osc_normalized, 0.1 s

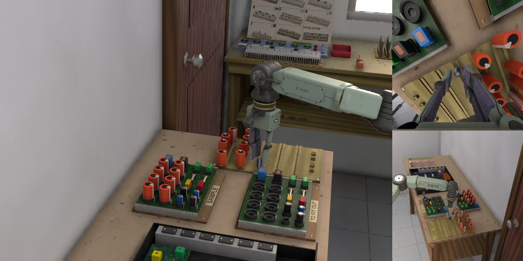R 730 -265 47, 0 0 -100, 38 -93 0, 25. Base. Camera 1544 939 809, -40 -81 -43, -90 44 3

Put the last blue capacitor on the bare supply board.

[-0.001, -0.001, -0.020, 0.000, 0.000, 0.000, 0.58, 0.000, 0.000, 0.000]
